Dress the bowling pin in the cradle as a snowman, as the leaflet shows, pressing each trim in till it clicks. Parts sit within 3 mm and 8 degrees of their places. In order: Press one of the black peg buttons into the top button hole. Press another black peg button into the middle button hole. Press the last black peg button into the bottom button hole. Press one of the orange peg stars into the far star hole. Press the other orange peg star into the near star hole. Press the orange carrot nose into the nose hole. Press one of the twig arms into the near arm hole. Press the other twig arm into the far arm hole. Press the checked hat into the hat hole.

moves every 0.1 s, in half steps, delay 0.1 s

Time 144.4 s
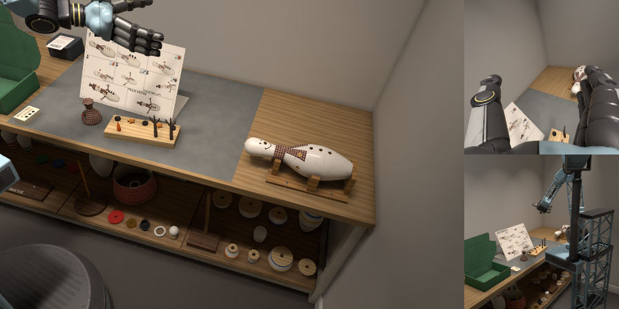C546 R447626493594516531526527407152t500408676i530590678m500590678r470590678e344529404

hold
B500500498
B500500493
B500500485
B500500476
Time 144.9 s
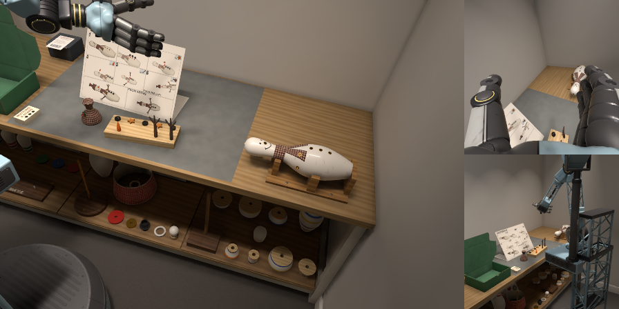C546 R448626492594516530525527407152t500408676i530590678m500590678r470590678e345529404

R502500499 B500500468
B500500462
B500500455
R501500498 B500500448
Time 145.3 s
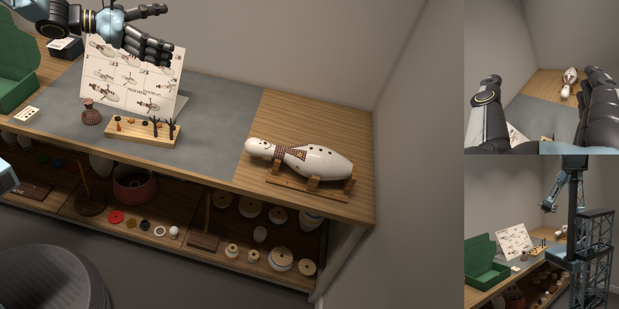C546 R459626479597516520516527405152t500408676i530590678m500590678r470590678e347529402

B500500442
B500500437
B500500432
R501500498 B500500428
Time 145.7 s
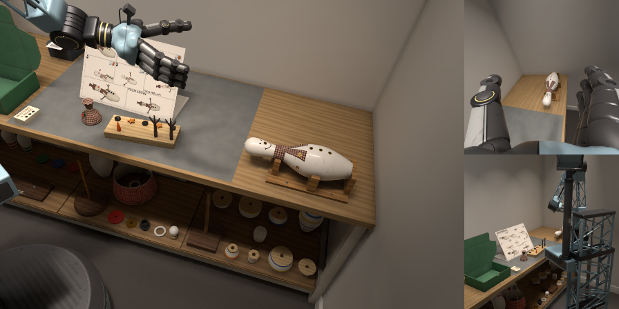C546 R475626454599516503499527404152t500408676i530590678m500590678r470590678e351529398

B500500424
B500500422
B500500420
B500500418
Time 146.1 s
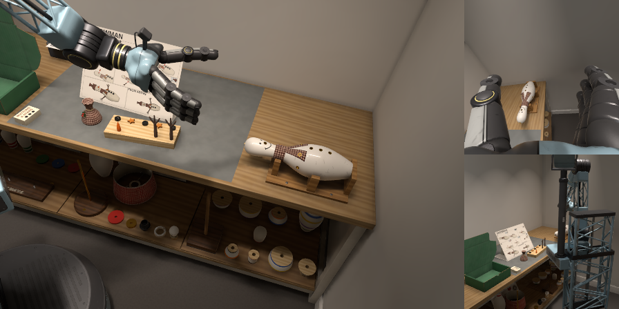C546 R489626418597516482478527406152t500408676i530590678m500590678r470590678e355529392

B500500418
B500500418
B500500420
B500500421
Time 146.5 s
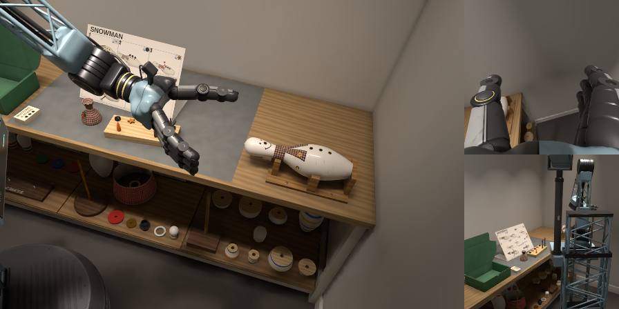C546 R494626378590516459456527414152t500408676i530590678m500590678r470590678e358529384

B500500424
B500500427
B500500432
B500500436
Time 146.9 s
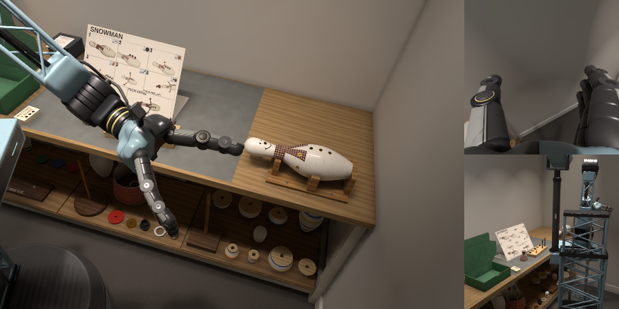C546 R491626341579516441439527426152t500408676i530590678m500590678r470590678e359529376

B500500442
B500500448
R499500502 B500500454
B500500461
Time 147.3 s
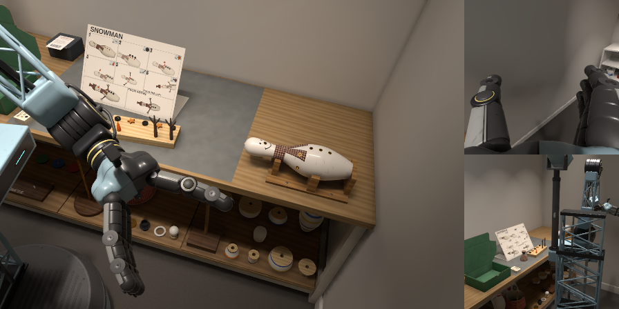C546 R483626314568516429427527437152t500408676i530590678m500590678r470590678e359529369

R501500502 B500500468
B500500476
B500500483
R501500502 B500500491
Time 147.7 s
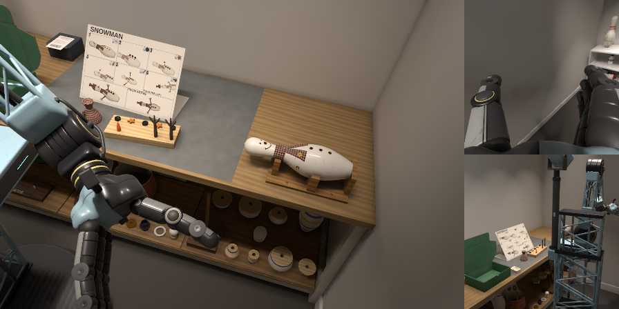C546 R477626300562516423422527443152t500408676i530590678m500590678r470590678e358529366

B503500498
B512500501
B525500501
B537500501
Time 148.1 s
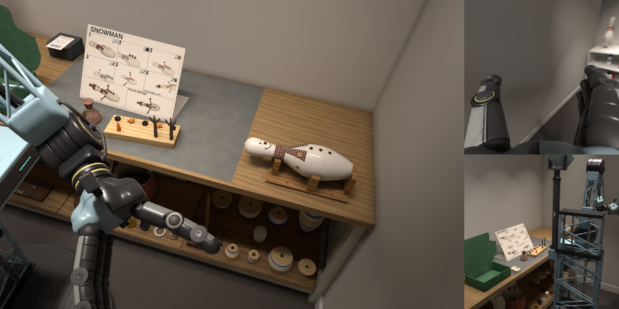C546 R479626299561515422422527444152t500408676i530590678m500590678r470590678e360529365

B547500501
B556500501
B562500500
B566500500
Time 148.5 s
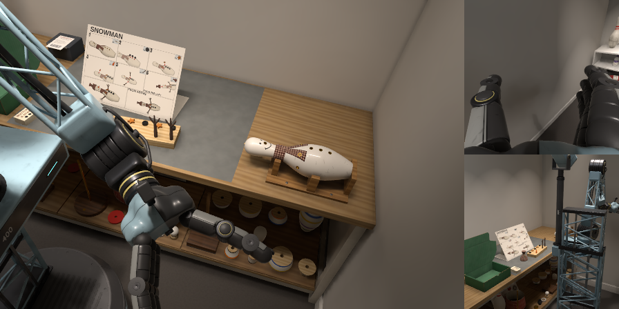C546 R500626296561516422422527444152t500408676i530590678m500590678r470590678e379529363

B568500501
B567500501
R500500500 B563500501
B556500501
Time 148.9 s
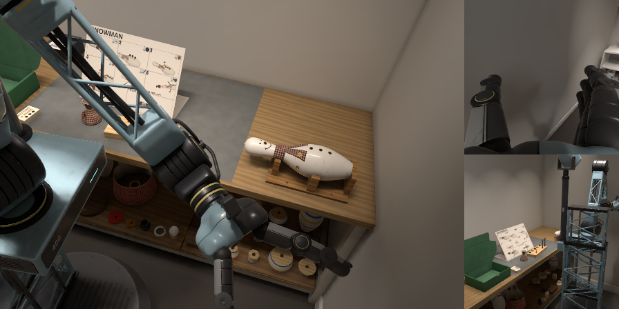C546 R528627292561516422422526444152t500408676i530590678m500590678r470590678e406529359

B548500500
B538500500
B526500500
B513500500
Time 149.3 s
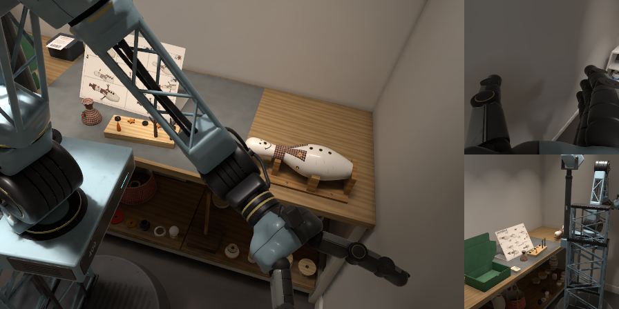C546 R545627290561516422422526444152t500408676i530590678m500590678r470590678e427529356

B504500503
B500500511
B499500522
R501500502 B499500533
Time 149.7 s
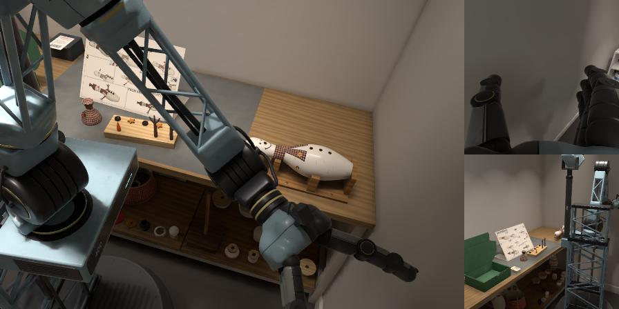C546 R550626293563516424423527442152t500408676i530590678m500590678r470590678e430529356

B500500543
B500500552
R501500502 B500500560
B499500567
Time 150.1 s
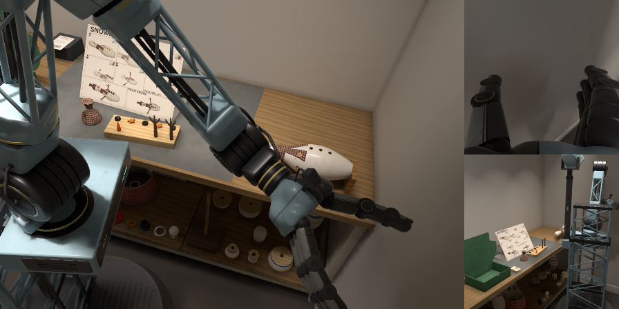C546 R558626314572516433431527432152t500408676i530590678m500590678r470590678e431529360

B500500572
B500500576
B500500578
R499500502 B500500578
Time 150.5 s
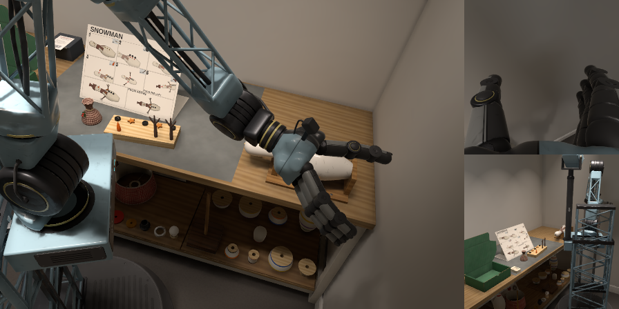C546 R565626350585516449447526419152t500408676i530590678m500590678r470590678e431529367

B500500577
B500500574
B500500570
B500500565
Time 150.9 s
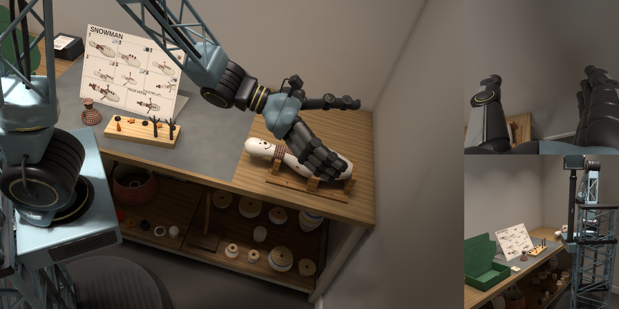C546 R564626388594516469466527410152t500408676i530590678m500590678r470590678e430529375

R501500498 B500500558
B500500549
B500500540
R501500498 B500500530
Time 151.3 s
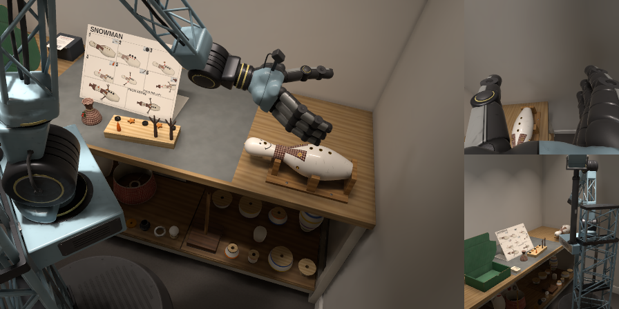C546 R559626412597516483479526406152t500408676i530590678m500590678r470590678e427529381

B500500520
R501500496
R503500497
hold
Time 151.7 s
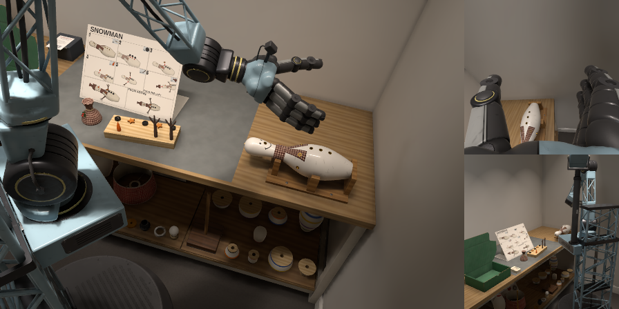C546 R556626422598516489485526405152t500408676i530590678m500590678r470590678e426529383

hold
hold
hold
Ri500505498r500505498
Ri500516492r500516492
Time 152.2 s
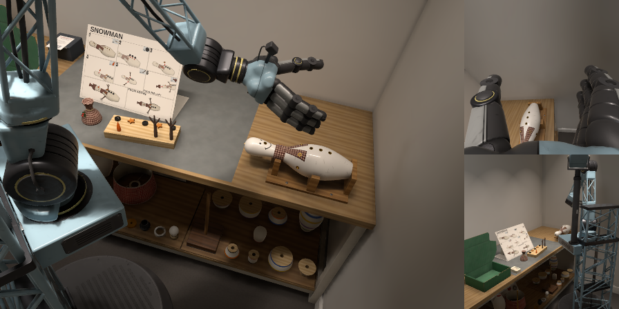C546 R556626422598516489485527405152t500408676i530590678m500590678r470590678e426529383

Ri500522488r500522488
Ri500523486r500523486
Ri500516489r500516489
Ri500513490r500513490
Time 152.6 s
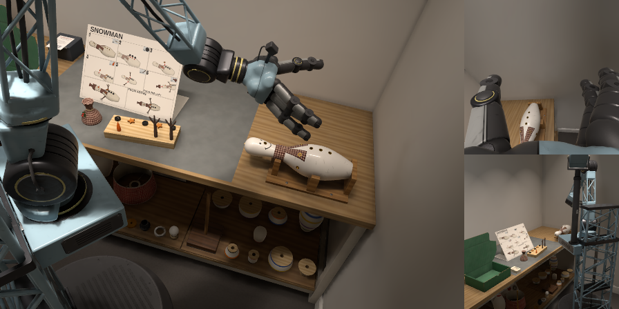C546 R556626421598516489485527405152t500407676i530613666m500590678r470613666e426529383

Ri500509493r500509493
hold
R498500501t500502500m500499500
R484506510501500502500t500505500m500495500
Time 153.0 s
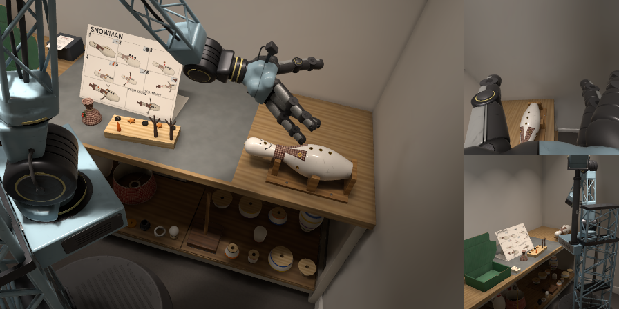C546 R556626421598516489485527405152t500407676i530625657m500590678r470625657e426529383

R467510519503500505500t500508500m500492500
R442516532507502512500t500510500m500490500
R424522544511502520500t500511500m500490500
R411524552513502525500t500509499m500490499
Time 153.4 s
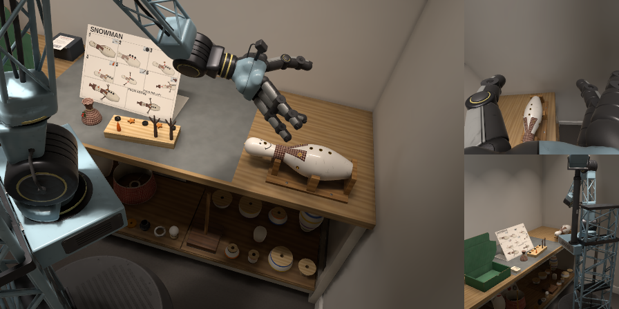C546 R547629426597522489483529406140t500417676i530625657m500580679r470625657e423529383

R408528553515504526500t500507499m500490499
R406530553515504527500t500506499m500490499
R406534553513504527500t500506500m500489500
R406534555513506527500t500507500m500489500
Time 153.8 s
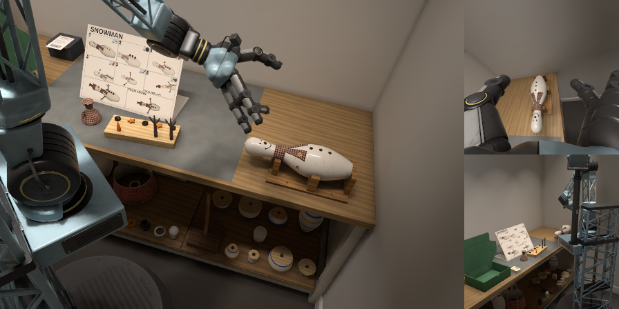C546 R528636437591540490475535410118t500426676i530625657m500567678r470625657e412528381

R407536557513506527500t500508500m500488500
R410538556513506527500t500509500m500488500
R408538553513506527500t500509500m500488500
R410540554511506526500t500509500m500488496
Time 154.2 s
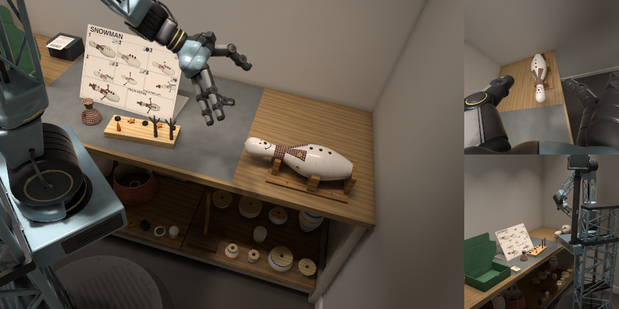C546 R508644449583556491465538414096t500434676i530625657m500554678r470625657e408528381

R410542554511506526500t500509500m500488491
R410544554511506526500t500509500m500489486
R411544552511508526500t500509500m500490486
R411546552511508526500t500509499m500490491
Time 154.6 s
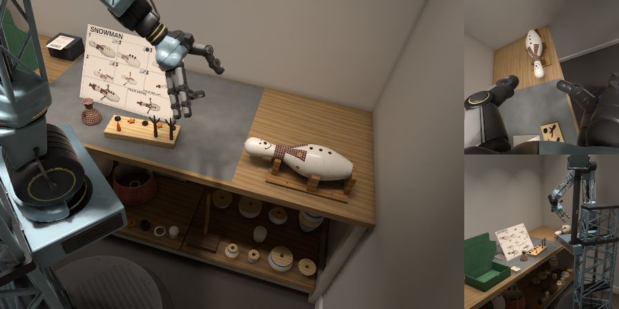C546 R489652460572569492455538419071t500444676i530625657m500538667r470625657e409528383

R413548553509508526500t500510495m500491496
R413548553509508526500t500511490m500497499
R413550553509508526500t500511485m500497499
R413550551509508526500t500511486m500498500
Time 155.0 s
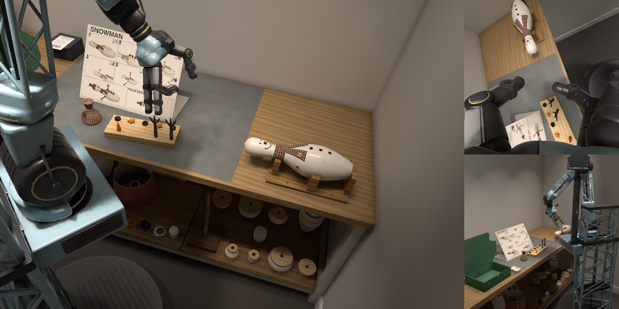C546 R470663471558581493444534425049t500457670i530625657m500529660r470625657e415529390

R415552551509508526500t500510491m500498500
R415556551509508526500t500508496e553516552
R418556550507510525500t500499503m500497499e556520557
R418558548507510525500t500499503i500497502m500491496r500497502e551524560
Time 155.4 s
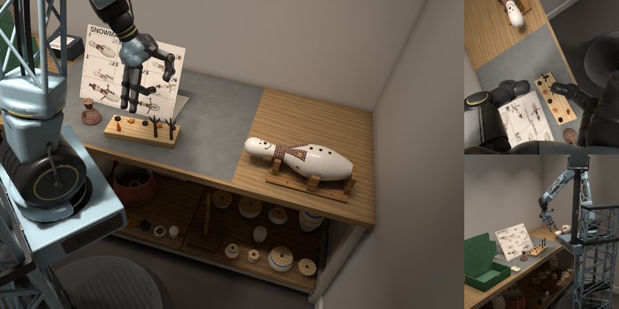C546 R452674482544590495434529431036t500468657i530625657m500527660r470625657e424531400

R416558549507510525500t500496500i500500499m500499500r500500499
R418560550507508525500t500501498i500501499m500502501r500501499
R418562548507508525500m500505502
R420564549507510525500t500502499
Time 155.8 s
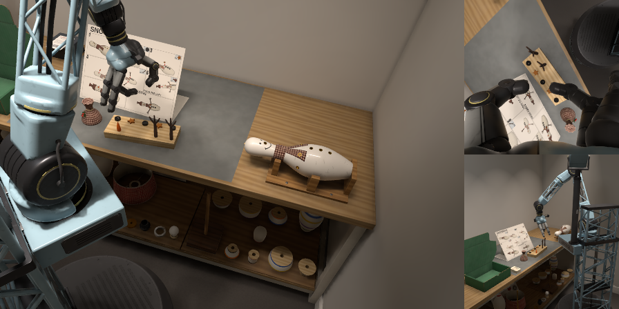C546 R434686492528596497425520437036t500466659i530624657m500525660r470624657e434537413

R421566547505510525500t500504499
R423568547505510525500t500504500
R425572546505510525500
R431572541506510523500
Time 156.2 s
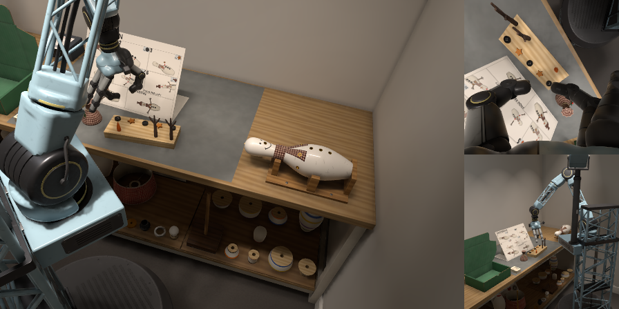C546 R417700501512599498418509443034t500469658i530625657m500527660r470625657e441546429

R438572538504508520500
R454560528504504514500
R471546518
R488526507
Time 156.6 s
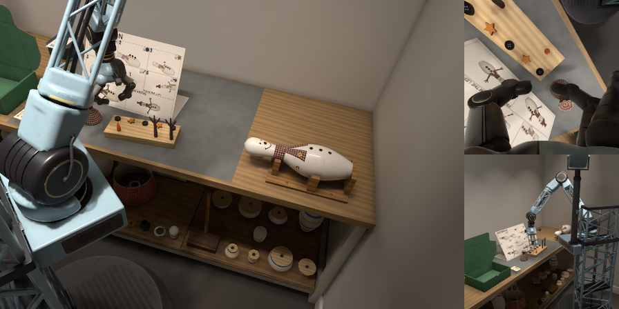C546 R405714508501600500415500447033t500470658i530625657m500527660r470625657e445556444

R495510503
hold
hold
hold
hold
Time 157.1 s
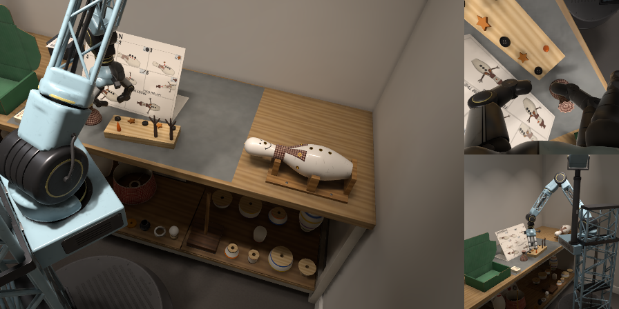C546 R404716509500600500415501447033t500470658i530625657m500527660r470625657e445558447

hold
R500502500e506498508
R502502499e505496512
Re502492513
Re498490514
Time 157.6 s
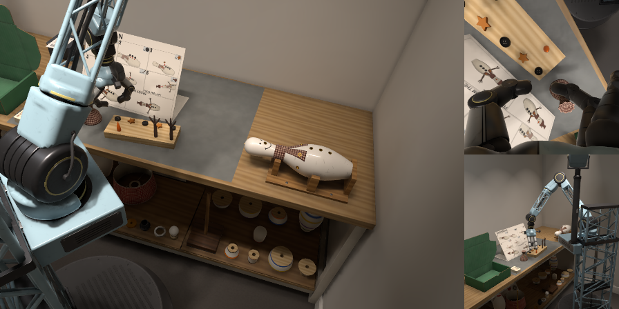C546 R405716509500600500415500447033t500470658i530625657m500527660r470625657e446558448

Re497488516
Re497488518
Re495488522
R500500500e495486524
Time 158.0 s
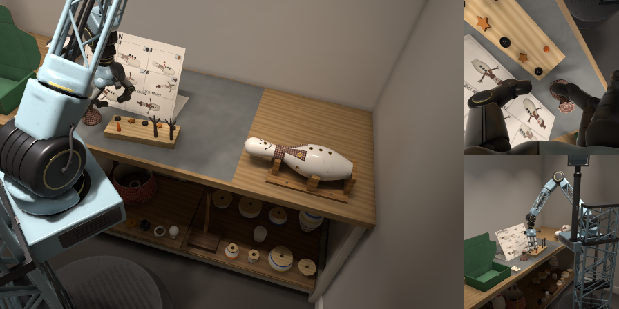C546 R405717509500600500415500447033t500470658i530625657m500527660r470625657e445555451

Re494484525
Re494484525
R498500499e492482527
Re489482528
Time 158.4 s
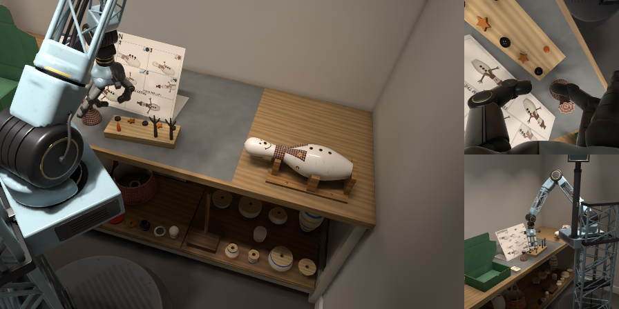C546 R405717509500600500415500447033t500470658i530625657m500527660r470625657e444552456

R500500500e489482528
Re489482528
Re489482528
Re487482528
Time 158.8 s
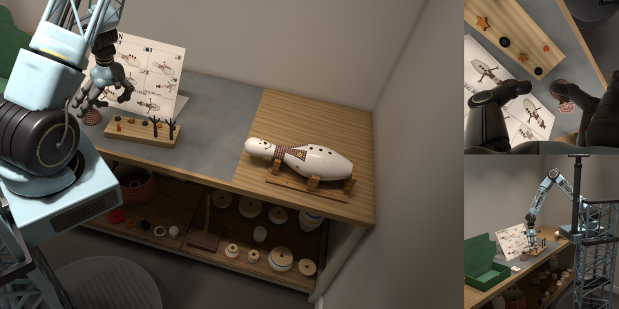C546 R404717509500600500415500447033t500470658i530625657m500527660r470625657e443549462

Re485482527
Re484482526
Re485484527
Re484484526
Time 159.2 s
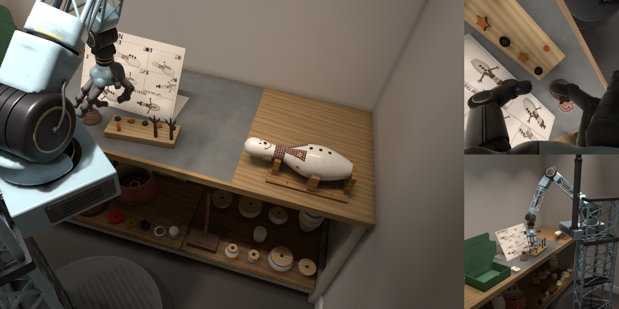C546 R404717509500600500415500447033t500470658i530625657m500527660r470625657e440545468

Re482484526
Re482484526
Re482484526
Re482486526
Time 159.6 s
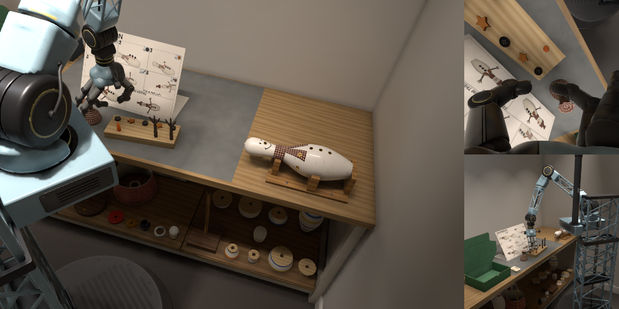C546 R404717509500600500415500447033t500470658i530625657m500527660r470625657e437542473

Re478486525
Re478486523
R500498500e478486523
Re476486522
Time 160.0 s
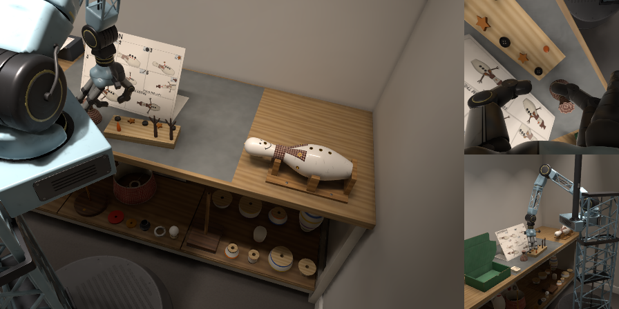C546 R404717509500600500415500447033t500470658i530625657m500527660r470625657e434539479

Re477488520
Re480490517
Re484492512
Re486492510
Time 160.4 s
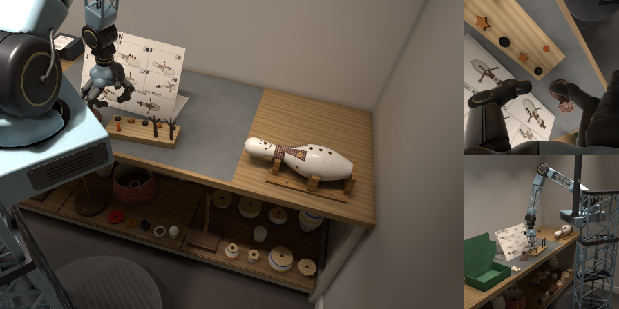C546 R405717509500600500415500447033t500470658i530625657m500527660r470625657e430537483

Re489494509
R500496500e489494507
Re493496504
Re495496503
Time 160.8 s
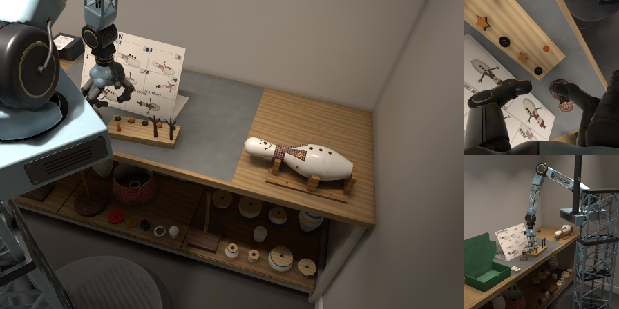C546 R404716509500600500415500447033t500470658i530625657m500527660r470625657e428536485

hold
hold
hold
R520500498500494500500
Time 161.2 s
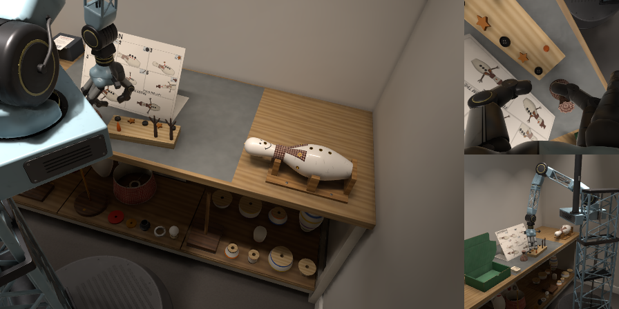C546 R404716509500600500415501447033t500470658i530625657m500527660r470625657e427536485

R541502496500486500500
R567506493502472501500
R584514492502458501500
R593526491500450500500
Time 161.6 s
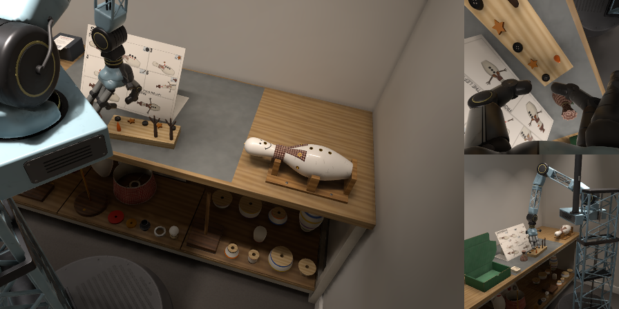C546 R414717508500600501424501435033t500470658i530625657m500527660r470625657e433536484

R592536493499448502500
R571542495499458502500
R543542496500474500500
R517534499501488498500
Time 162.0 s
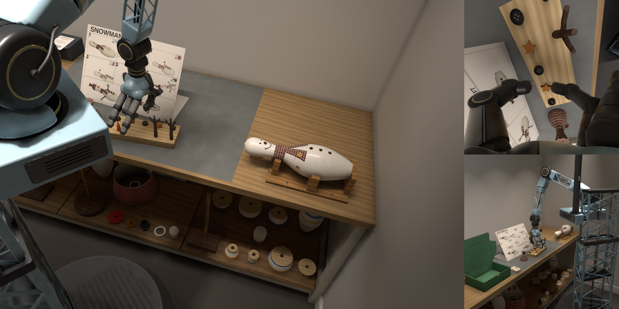C546 R431725507499600500450500414033t500470658i530625657m500527660r470625657e453544481

R506522500
R504512499500500500500
R504506499
hold
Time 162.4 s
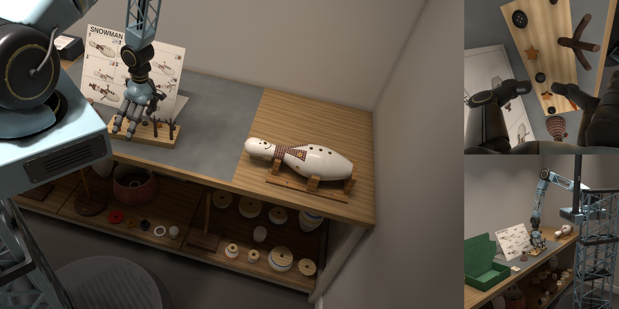C546 R433730506499600500453500412033t500470658i530625657m500527660r470625657e454549483

hold
R498498499
hold
hold
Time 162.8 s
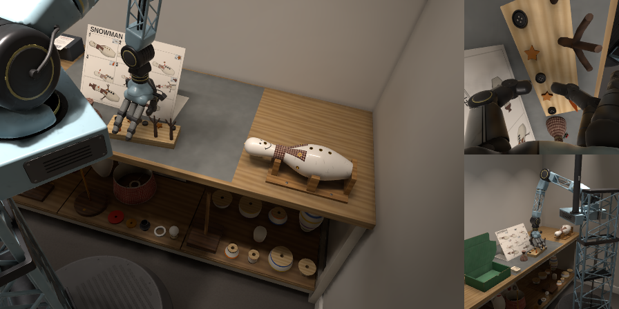C546 R432730506499600500453500412033t500470658i530625657m500527660r470625657e454549483

R501512498
R501524496
R501528498
R500522500
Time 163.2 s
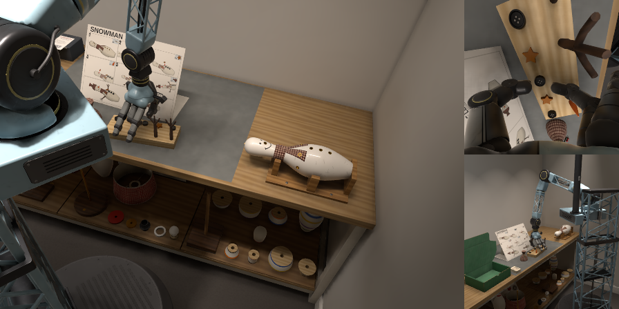C546 R433733506500600500452500412033t500470658i530625657m500527660r470625657e453551484

R500520500
R500518500
R500512500
hold
